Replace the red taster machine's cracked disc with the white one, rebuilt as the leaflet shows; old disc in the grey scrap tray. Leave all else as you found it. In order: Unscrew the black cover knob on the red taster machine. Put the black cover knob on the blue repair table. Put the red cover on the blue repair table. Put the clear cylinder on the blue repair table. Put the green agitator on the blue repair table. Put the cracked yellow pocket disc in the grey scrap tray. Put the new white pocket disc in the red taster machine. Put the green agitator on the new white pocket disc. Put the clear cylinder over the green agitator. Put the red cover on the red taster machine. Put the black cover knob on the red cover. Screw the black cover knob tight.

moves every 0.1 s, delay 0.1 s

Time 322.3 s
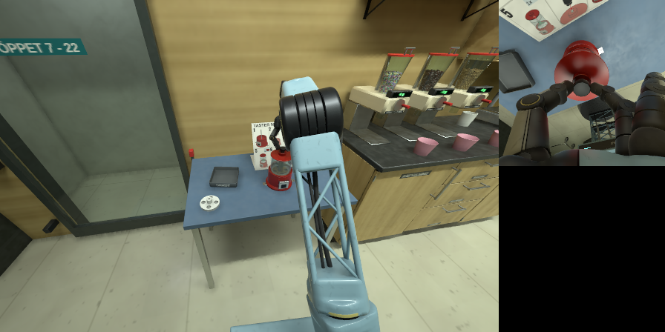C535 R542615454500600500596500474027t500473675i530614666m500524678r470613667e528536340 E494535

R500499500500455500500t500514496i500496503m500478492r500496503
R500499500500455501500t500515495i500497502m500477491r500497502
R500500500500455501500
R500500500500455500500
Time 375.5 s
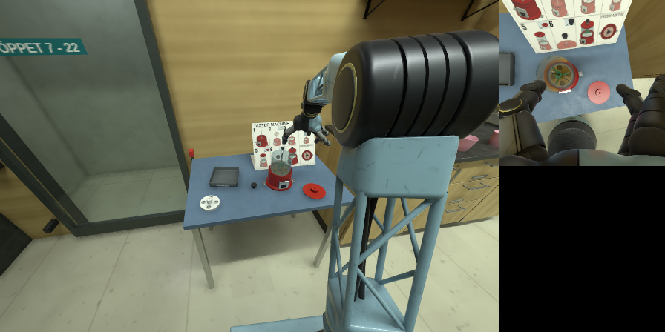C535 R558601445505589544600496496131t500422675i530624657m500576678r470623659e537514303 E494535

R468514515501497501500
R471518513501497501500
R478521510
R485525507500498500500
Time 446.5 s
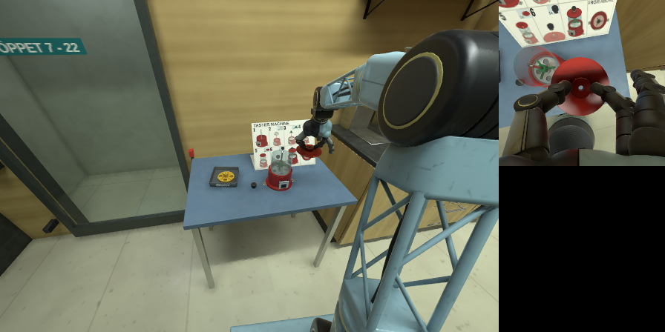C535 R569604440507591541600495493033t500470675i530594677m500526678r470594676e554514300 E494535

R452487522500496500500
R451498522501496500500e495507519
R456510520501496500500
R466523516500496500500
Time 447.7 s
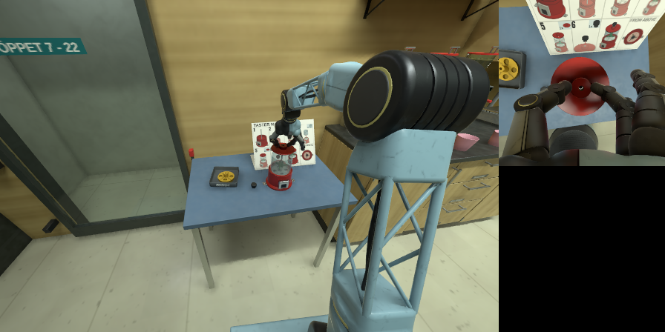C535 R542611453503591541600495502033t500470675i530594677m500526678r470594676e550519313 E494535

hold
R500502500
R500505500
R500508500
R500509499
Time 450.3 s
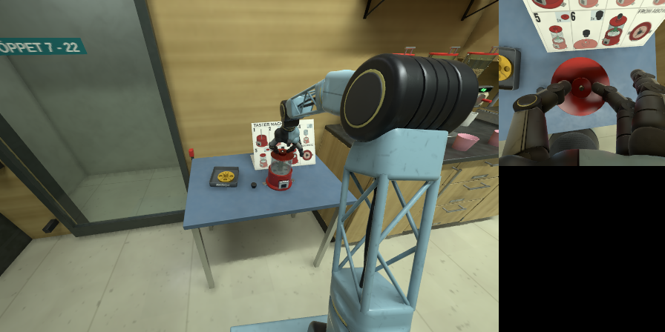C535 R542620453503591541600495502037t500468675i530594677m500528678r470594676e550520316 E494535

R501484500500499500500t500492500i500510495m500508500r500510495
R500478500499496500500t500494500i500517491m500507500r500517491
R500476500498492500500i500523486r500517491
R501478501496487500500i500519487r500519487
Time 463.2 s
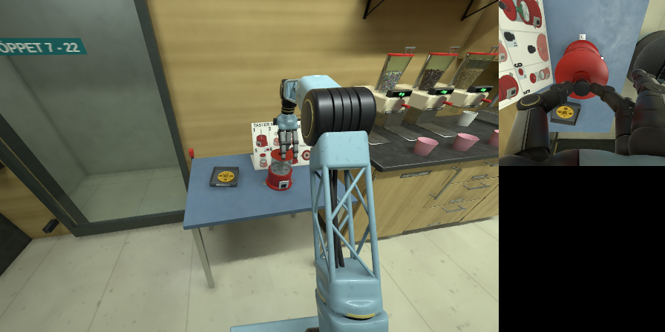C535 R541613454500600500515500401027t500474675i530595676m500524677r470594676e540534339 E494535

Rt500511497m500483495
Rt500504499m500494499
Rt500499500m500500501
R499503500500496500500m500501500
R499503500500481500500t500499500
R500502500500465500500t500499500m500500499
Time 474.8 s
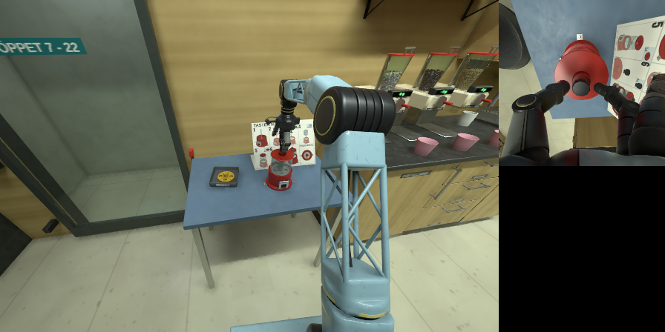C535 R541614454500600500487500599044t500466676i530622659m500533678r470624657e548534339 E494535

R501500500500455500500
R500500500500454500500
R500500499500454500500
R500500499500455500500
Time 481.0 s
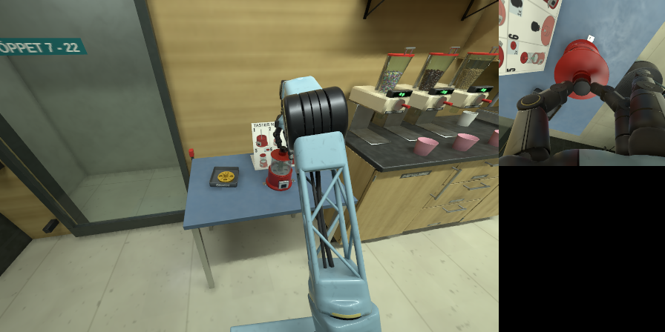C535 R541614453500600499545499411027t500474676i530602674m500524678r470594676e529535340 E494535

R501500500500526500500
hold
hold
hold
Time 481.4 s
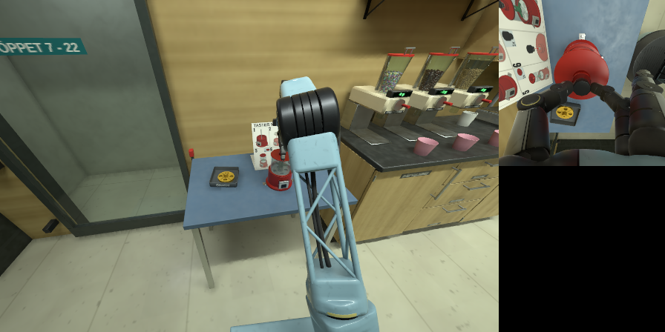C535 R541614453500600499515499401027t500474676i530602674m500524678r470594676e526536340 E494535

hold
Rt500510496i500504497m500483494
Rt500503499i500502499m500495499
Rt500499500i500501500m500501500
R501500500500496500500e505499499
R501500500500481500500t500499500m500501500
R501500500500464500500
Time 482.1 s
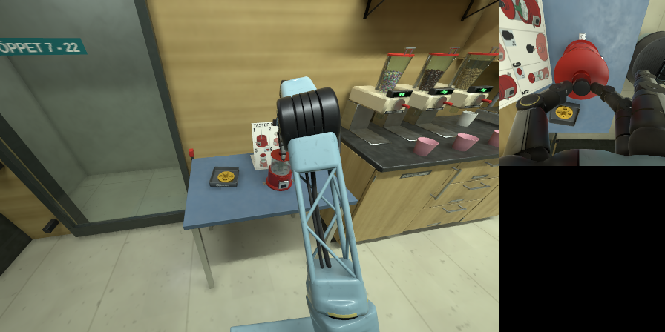C535 R541614453500600499518499402031t500472676i530602674m500526678r470594676e527536340 E494535

R500500500500455500500t500497500i500504497m500504500r500506498
R499500500500454501500t500493500i500511493m500506500r500514493
R500500500500455501500t500493500i500513491m500506500r500517491
R500500500500455500500t500496500i500513491r500516490
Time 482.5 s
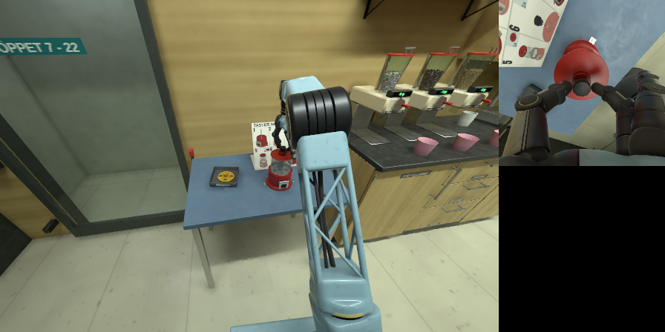C535 R542615453500600499568499427036t500469676i530605672m500529678r470600674e531535340 E494535

R500499500500455500500t500499500r500515489
R500499500500455500500i500506495r500513491
R500500500500455501500i500505496r500509493
R499500500500455501500i500505496r500506495
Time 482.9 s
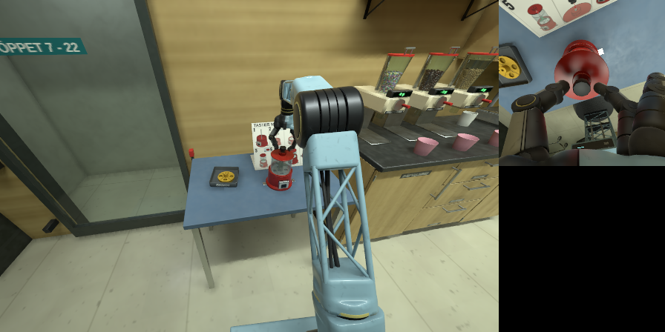C535 R542614454501600500598499482044t500465676i530617664m500532678r470618662e536534339 E494535

R500500500500455501500i500509492
R501500500500455500500i500505496
R500500500500455500500i500504496
R499500500500455500500
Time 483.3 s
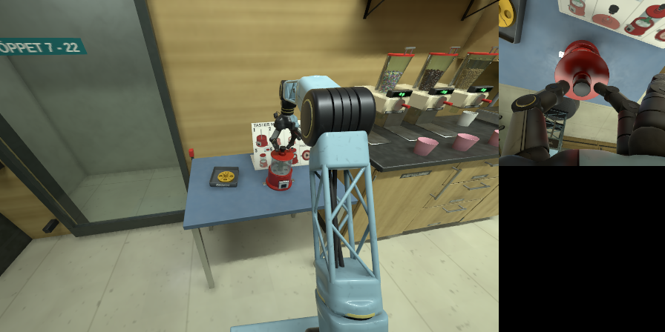C535 R542614454500600500589500546044t500465676i530622659m500532678r470624657e540534339 E494535

R500500500500455500500
R500500500500454500500
R500500500499454500500
R499500500499455501500
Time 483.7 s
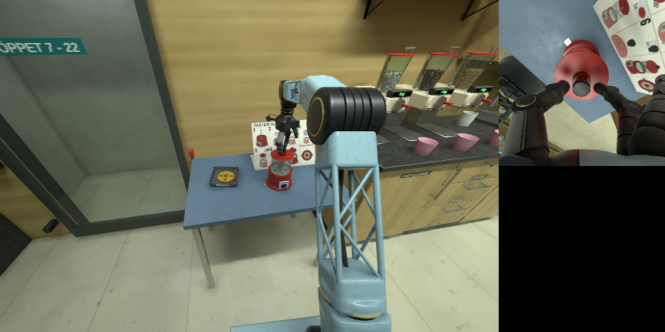C535 R542614454501600500543499590044t500465676i530624657m500532678r470624657e544534339 E494535

R500500500500455501500
R500499500500455500500
R500499500500455500500
R500500500500455500500
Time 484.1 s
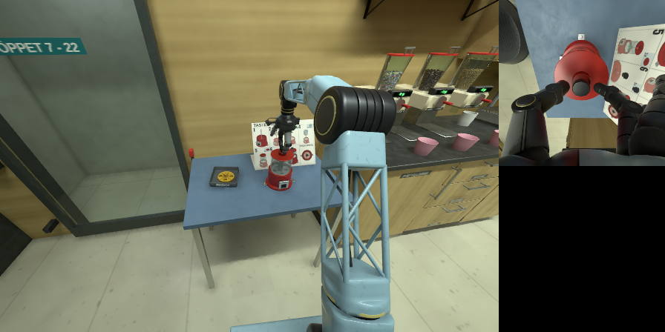C535 R541614454500600500479500598044t500465676i530625657m500532678r470624657e549534339 E494535

R501500499500455500500
R500500499500455500500e515502501
R499501500500455500500
R501500500500455500500
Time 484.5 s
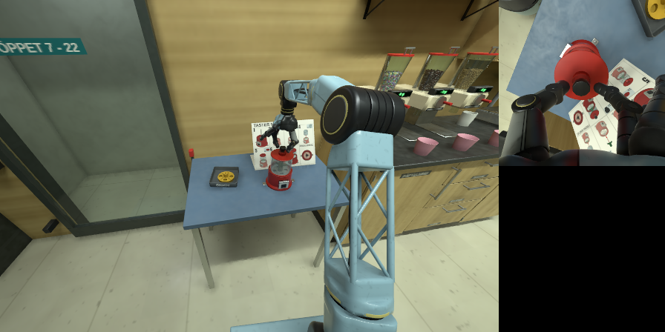C535 R541614454500600500424500565044t500465676i530625657m500532678r470624657e554535339 E494535

R500499500500455500500
R500499500499455501500
R500500500499455500500
R500500500500455500500
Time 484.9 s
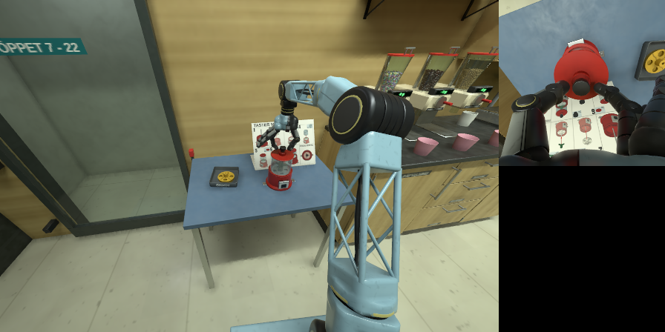C535 R541614454500600500400500506044t500465676i530625657m500532678r470624657e559536340 E494535

R499500500500454500500
R501500500500454501500
R500500500500453501500
R500499499500453500500
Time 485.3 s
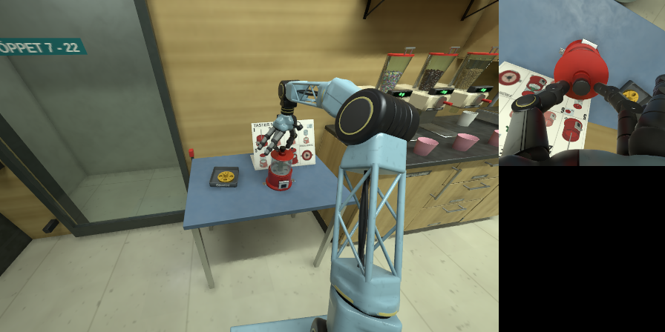C535 R541615454500600500417500443044t500465676i530625657m500532678r470624657e564538341 E494535

R500500500500460500500
R500501500500477500500
hold
R499499500
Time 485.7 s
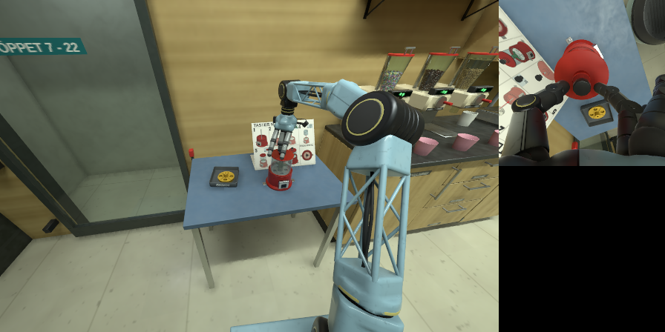C535 R541615454500600499458499409044t500465676i530625657m500532678r470624657e568539342 E494535

hold
Rt500503500m500496500
R501500500t500506500m500494500
R501500500500501500500t500510500
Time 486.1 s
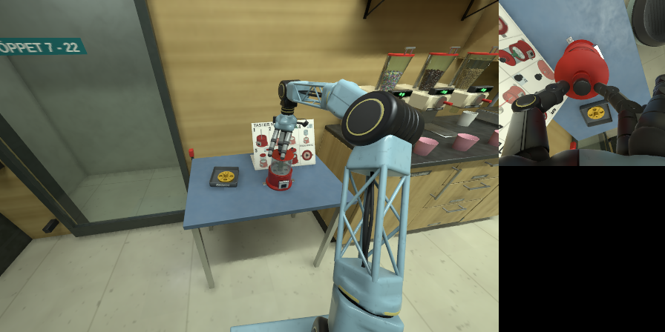C535 R541614454500600499459499409043t500466676i530625657m500532678r470624657e568539342 E494535

Rt500505500m500494500
Rt500505500m500494500
Rt500502499m500496498
R501500500500501500500t500508497i500495504m500487495r500496504
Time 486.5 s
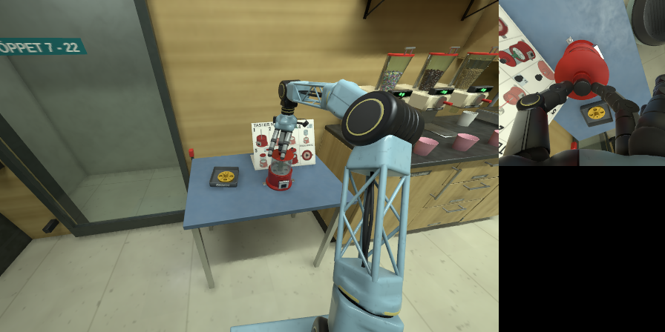C535 R541614454500600499458499409030t500472676i530625657m500526679r470624657e568539342 E494535

Rt500513495i500493506m500479492r500493506
R500499500500508500500t500515495i500493506m500477491r500493506
R500499500500525500500i500492506m500476491r500492506
R500499500500540500500i500492506r500492506
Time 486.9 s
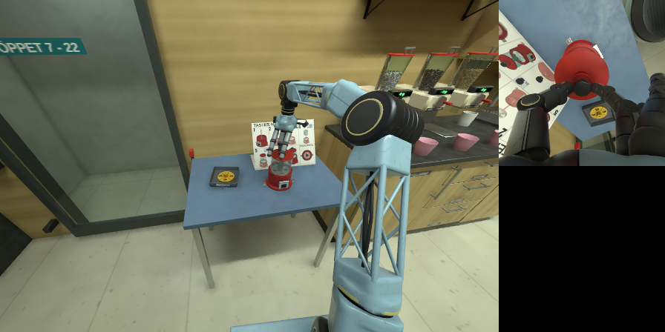C535 R541615454500600499450499413028t500474675i530618662m500525678r470618662e567539342 E494535

R500499500500546500500i500492506r500492506
R500499500500547500500i500492505r500492505
R500499500500547499500i500492505r500492505
R500499500500546499500i500492505r500492505
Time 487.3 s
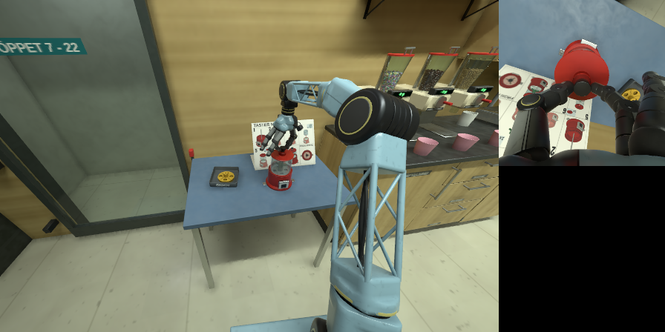C535 R542615454499600500408499461027t500474675i530609669m500525678r470609669e563537341 E494535

R499499501500546500500i500492505r500492505
R500500501500546500500i500492504r500492505e492498499
R499500501500545500500
R500500501500545499500
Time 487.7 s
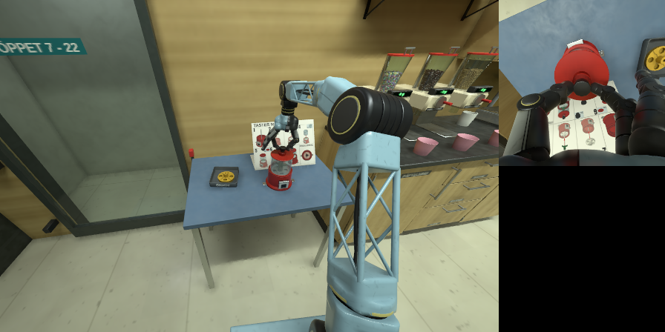C535 R542615454500600500403500526027t500474675i530599674m500525678r470600675e558536340 E494535

R500500501500545499500i500496501r500499500
R500500501500545500500
R500500501501545500500
R500500501501545500500m500478492r500498500
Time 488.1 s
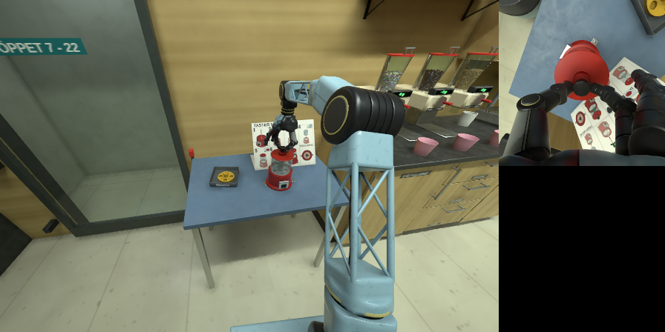C535 R542615454500600500439500579027t500474676i530594676m500524678r470598675e553535340 E494535

R500500501500546499500
R500500501500546500500
R500500501500545500500
R500500500500545500500
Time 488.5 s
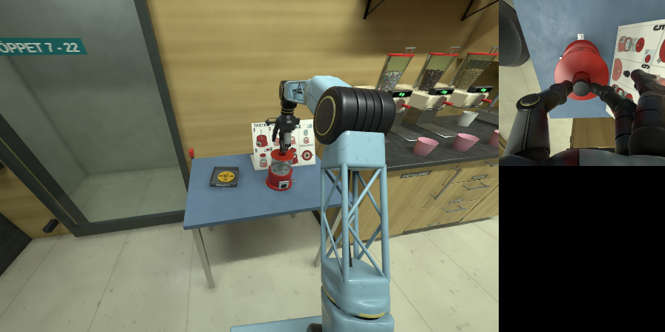C535 R542615454500600500499500600027t500473676i530594676m500524678r470595676e548534339 E494535

R500500501500545499500
R500500501500545499500
R500500501500545500500
R500500501500546500500
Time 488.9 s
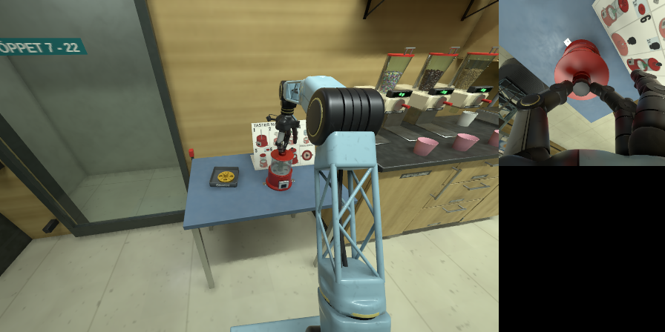C535 R542615454500600500560500580027t500473676i530594676m500524678r470595676e544534339 E494535

R500500500500546500500
R500500500500545499500
R500500501500545499500
R499500501500545499500
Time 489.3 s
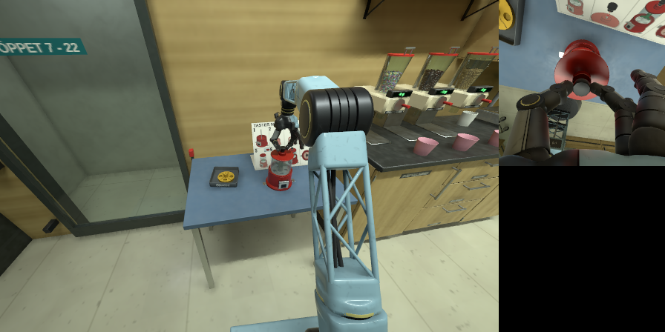C535 R542615454500600499596500527027t500473676i530594676m500524678r470595676e539534339 E494535

R500500500501545500500e492501500
R499500500501545500500
R500500500500546500500
R499500501499546499500
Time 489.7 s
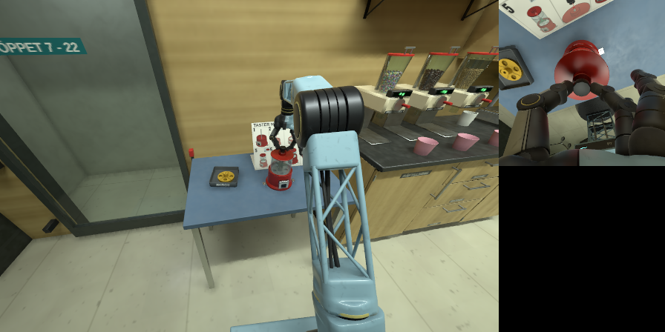C535 R541614454500600500593500464027t500473676i530594676m500524678r470595676e535534339 E494535

R500500501500545499500
R499500501500545499500
R500500500500545500500
R500500500500545500500
